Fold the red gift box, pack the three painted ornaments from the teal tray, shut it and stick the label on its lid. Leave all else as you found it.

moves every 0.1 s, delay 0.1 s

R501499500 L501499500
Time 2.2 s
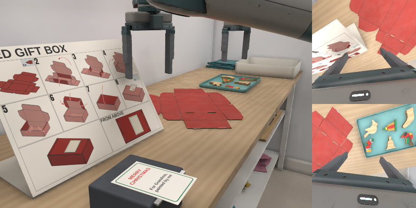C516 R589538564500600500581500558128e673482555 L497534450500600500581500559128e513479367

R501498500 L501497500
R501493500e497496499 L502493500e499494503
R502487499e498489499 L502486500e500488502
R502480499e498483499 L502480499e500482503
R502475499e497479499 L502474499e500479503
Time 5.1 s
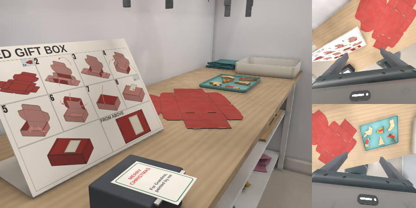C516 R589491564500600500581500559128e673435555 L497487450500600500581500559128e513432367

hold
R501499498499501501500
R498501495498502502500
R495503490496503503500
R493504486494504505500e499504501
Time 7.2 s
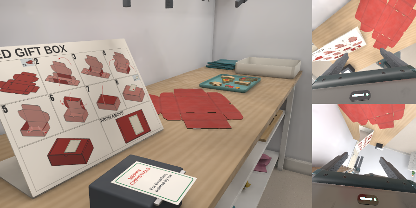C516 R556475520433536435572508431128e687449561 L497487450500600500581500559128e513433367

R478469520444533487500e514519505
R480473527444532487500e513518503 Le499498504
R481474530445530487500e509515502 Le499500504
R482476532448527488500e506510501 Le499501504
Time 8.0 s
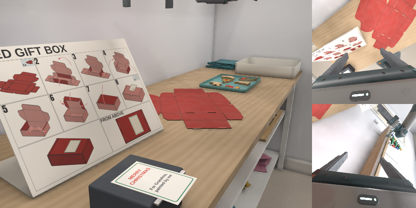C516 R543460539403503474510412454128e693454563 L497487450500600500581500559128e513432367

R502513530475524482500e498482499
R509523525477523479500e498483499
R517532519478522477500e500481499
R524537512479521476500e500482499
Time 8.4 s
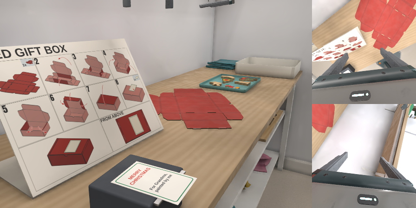C516 R544467550403524502476404489128e694448563 L497487450500600500581500559128e513432367

R532543504481519474500e498481498
R538544498483517473500e499482498
R545545492484515471500e499483498
R550543487485513471500
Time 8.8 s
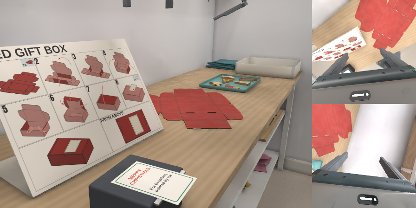C516 R556482550418555513448417519128e694442562 L497487450500600500581500559128e513432367

R555539483487511471500
R558535480489509471500
R560530478490508472500e500487498
R560525477491506473500
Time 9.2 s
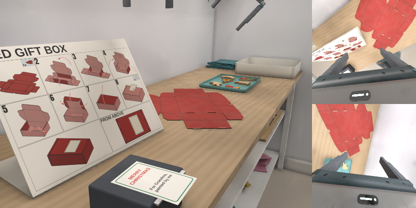C516 R573494545440579513429440536128e695437562 L497487450500600500581500559128e513432367

R559519478492505474500
R557514479494504476500
R554510479495503478500
R550506481495502480500
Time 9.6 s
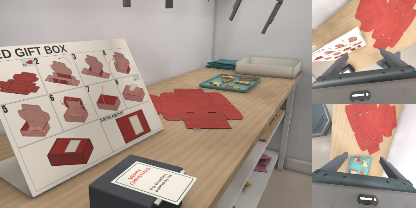C516 R596502536470595507416470546128e696432561 L497487450500600500581500559128e513432367

R545503483496502482500
R539501486497501484500
R533500488497501487500
R526499491498500490500
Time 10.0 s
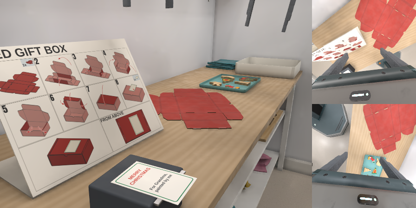C516 R610503531490599503413489548128e696429560 L497487450500600500581500559128e513432367

R520498493498500492500
R514498496
R508499498
R504499499500500499500
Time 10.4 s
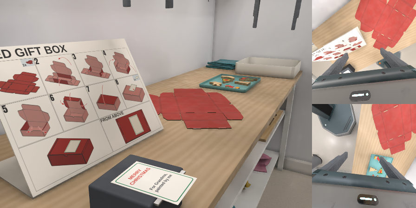C516 R615503529497600502413496548128e696428560 L497487450500600500581500559128e513432367

hold
hold
hold
hold
R502499499
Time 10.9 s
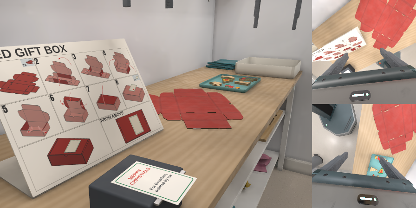C516 R615503529497600502412497548128e696428560 L497487450500600500581500559128e513432367

R503499499
hold
R502499500
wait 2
L520503518503509501490
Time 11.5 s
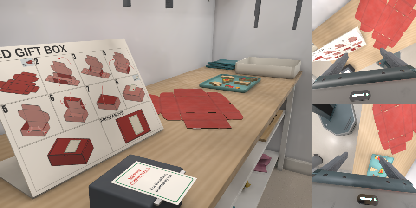C516 R616502529497600502412497548128e696428560 L497487450500600500581500559128e513432367

L539507536506518501481
L554510550509524501500e496499527
L558511553510525500490e497496529
L558511554510526500500
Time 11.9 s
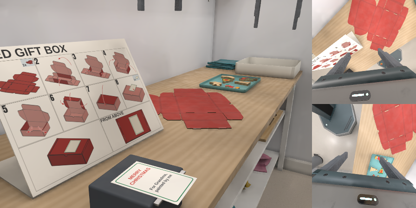C516 R616502529497600502412497548128e696428560 L509489462500600507591497541099e512432374

L558512553510526500490
L558511553510526500500
L559511553510526500490e499501543
L559511553510526500500e501500547
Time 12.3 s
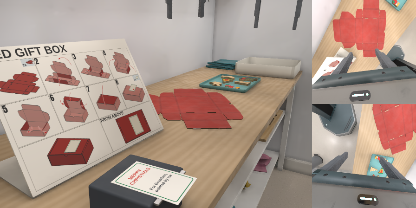C516 R616502529497600502412497548128e696428560 L527493478503599516599495514089e511431383

L559511553510526500491e502503548
L559511553510526500500e504505551
L559511553511526500490e506508552
L559511553511526500500e508510553
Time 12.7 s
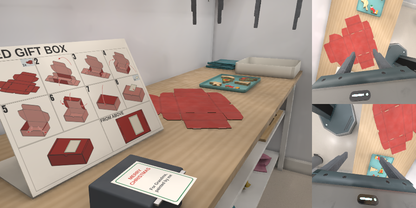C516 R616502529497600502412497548128e696428560 L549498499510596526597496478060e512432405

L556510550510525500500
L540506535507518500500
hold
L506500504
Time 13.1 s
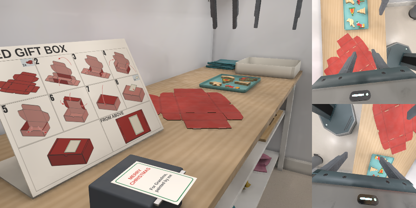C516 R616503529497600502412497548128e696428560 L565502514517593531589499454060e515434417

hold
hold
hold
hold
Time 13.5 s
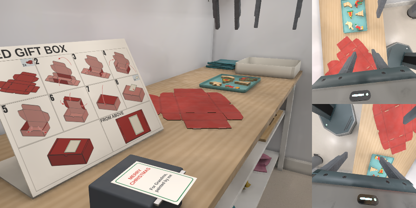C516 R616502529497600502412497548128e696428560 L567502515518593532587500452060e515435418

hold
L502498499
hold
hold
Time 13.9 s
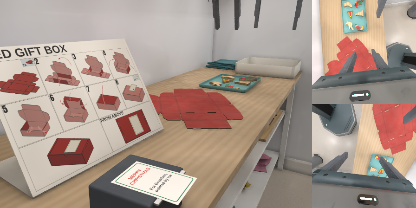C516 R616502529497600502412497548128e696428560 L567502515518593533588500452060e515435418

hold
L501499500 B501499501
B505495510
B513488527
B522480544
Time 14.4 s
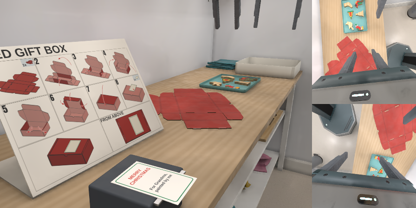C516 R615502529497600502412496547128e695428561 L566501515518593533588500453060e515435418

B528475555
B530473559
B529475556
B524479546
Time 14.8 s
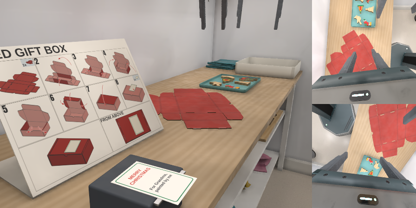C516 R597503534497600501406497533128e672428577 L551502513513593535594500467060e517435408

B515486531
B506494515
B504494513
B508486526
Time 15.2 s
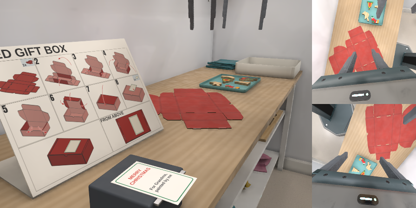C516 R586503535497600501403497523128e654427587 L543502509509593536597500477060e519435401

B515475543
B521468554
B523466558
B521468556
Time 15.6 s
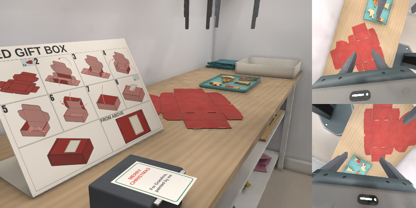C516 R576502534497600501401496512128e639428594 L536501503504593537599500488060e525435395

B517474547
B511483532
B504493513
hold
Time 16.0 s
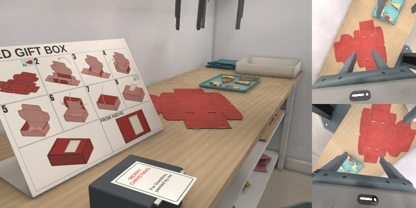C516 R563503534497600500400497497128e617428601 L528502498499593537600500503060e533435387

hold
hold
hold
hold
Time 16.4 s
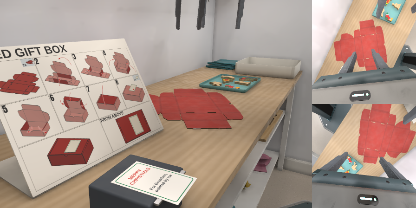C516 R564502533497600500400497497128e617428601 L528501497499593537600500503060e533435387

hold
hold
hold
hold
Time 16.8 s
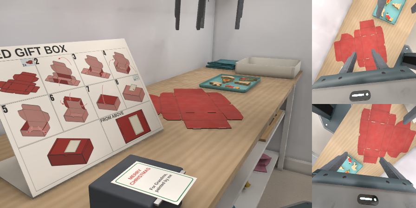C516 R564503534497600500400497497128e617428601 L528502497499593537600500503060e533435387

hold
R501523495 L500523505
R501546489500500500496 L500548509
R501564485 L500566512e492535516
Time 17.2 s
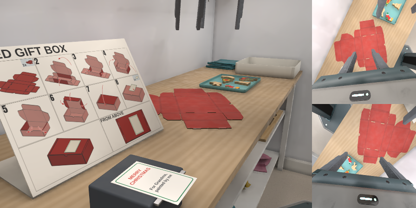C516 R564506533497600500400497497128e615432600 L528506498499593537600500503060e532439389

R500568484e481539492 L499570513e493537518
R501568484e481540489 L500569513e493539519
R502567484500500501497e482541488 L501569513e495541519
R501566484e483544487 L501568512e497542519
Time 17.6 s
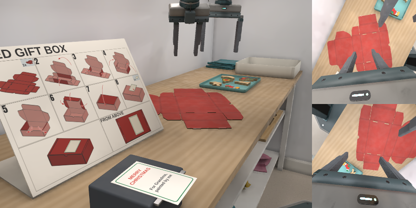C516 R563531527497600500400497497121e608446597 L527531503500593537600499503060e529452395

R501565485e484544486 L500567512e499541519
R500561488 L500562510e500537519
R501556491 L500557507e502536515
R501549495 L501550504e503533511
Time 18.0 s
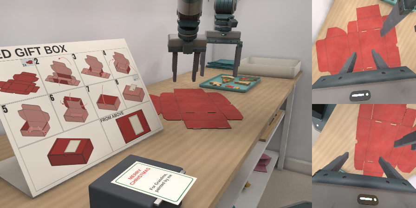C516 R563554522497600500400497497121e604460592 L527554507500593537600499502060e529466402

R501542498 L501544501e503527509
R501528499 L501529500
R501513500
hold
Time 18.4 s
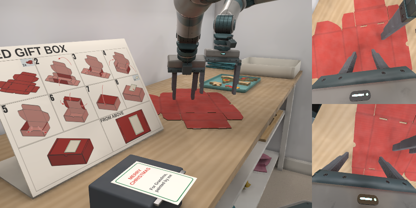C516 R563568521497600500400497497121e603468590 L527569507499593537600500502060e530473404

R501499500500500500500
hold
L501499500
hold
hold
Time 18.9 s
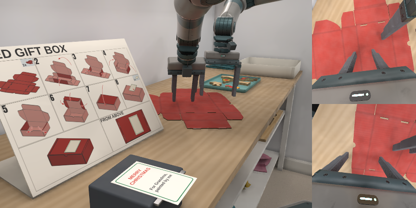C516 R563568521497600500400497497121e603468590 L527569507499593537600500503060e530473404

R501507500 L501508500
R501515500 L501517500
R501514500 L502521500
L502518500
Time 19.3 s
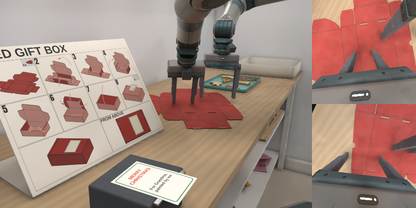C516 R563571521497600500400497497121e603470590 L527572507499593537600500503060e530474404

L502514500
R500501501
hold
hold
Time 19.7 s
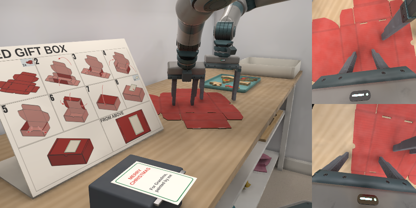C516 R563572521497600500400497497121e603471590 L527573507499593538600500503060e531476405

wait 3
R499499501
hold
hold
R499499500
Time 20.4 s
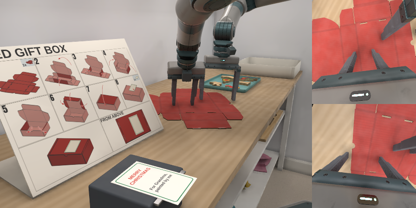C516 R563572521497600500400497497121e603471590 L527573507499593538600500503060e531476405

hold
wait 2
R499504500 L502513500500500500500
R497508500 L502512500
hold
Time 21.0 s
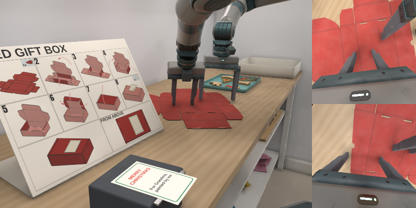C516 R563573521497600500400497497121e603472589 L527573507499593538600500503060e531476405

R498504500
R497501500
R494501500
R492501500
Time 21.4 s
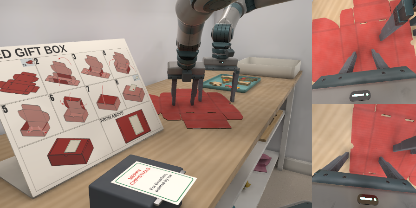C516 R562574521497600500400497497122e602473588 L527573507499593538600500503060e531476404

R491501500
hold
R495500500500500501497
hold
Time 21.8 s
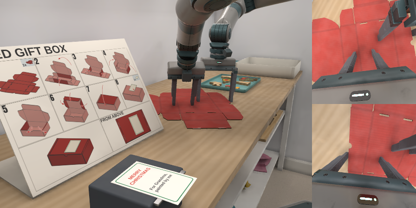C516 R560574521498600500400498497122e602473588 L527573507499593538600500503060e531476404

hold
R496500500
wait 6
R496499500
hold
hold
R496498500
hold
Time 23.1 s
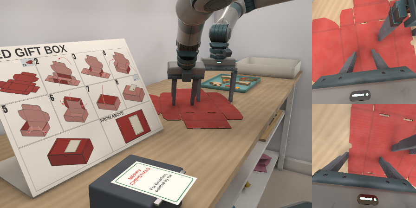C516 R560574521498600500400498497121e602473588 L527573508499593538600500503060e531476404

R496497500
R495494500
R495490500
R494485500
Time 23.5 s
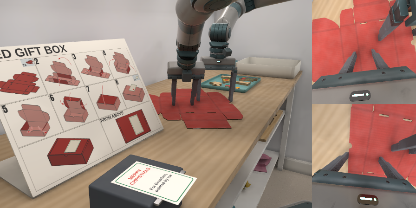C516 R560573521498600500400498497121e602472588 L527573508499593538600500503060e531476404

R492482500
R489479500
R486477499
R482477499499501502500
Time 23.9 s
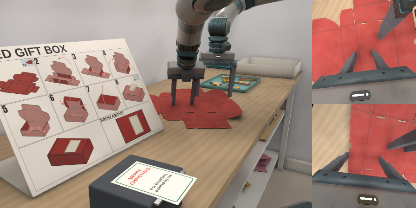C516 R559567522498600500400498497121e601469588 L527573508499593538600500503060e531476404

R481479499
R493490499e499492500
R508501499
R518512500
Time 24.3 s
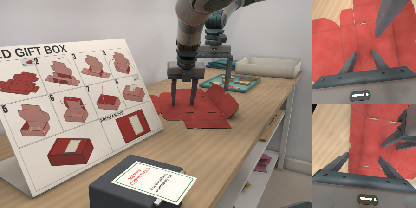C516 R555562521498600500400498497119e600465588 L527573508499592538600500503060e531476404

R520519501500500501500
R515524501
R509525500
R504518501
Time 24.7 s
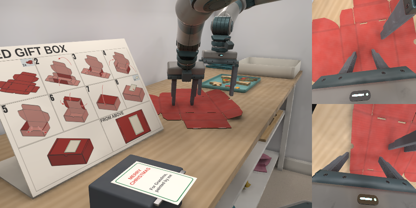C516 R561568521496600500400496497119e602468590 L527573508499592538600500503060e531476404

R502510501
hold
hold
hold
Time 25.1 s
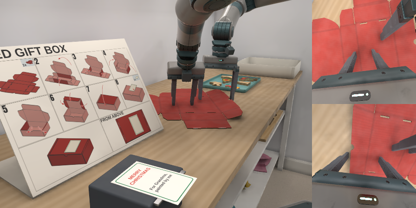C516 R562572521496600500400496497119e603472589 L527573508499592538600500503060e531476404

R495499500
R489498500
R486492500500499499500
R486485500
R482478500499500500500
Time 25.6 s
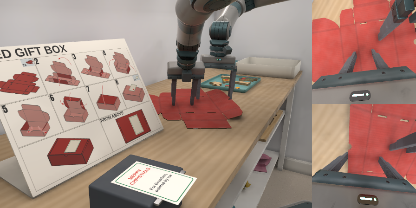C516 R559571521497600500400497497120e602471588 L527573508499592538600500503060e531476404

R475475500498500501500
R468478500496500502500
R462483500494500502500e495493495
R458492500492500502500
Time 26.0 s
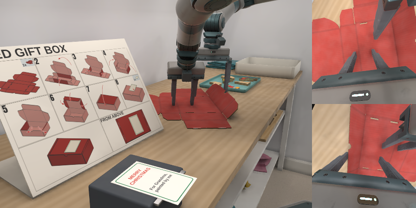C516 R553563521499600498400499497121e600467587 L527573508499592538600500503060e531476404

R458501500492500502500
R461511499492500502500
R465520499493500502500
R473530499
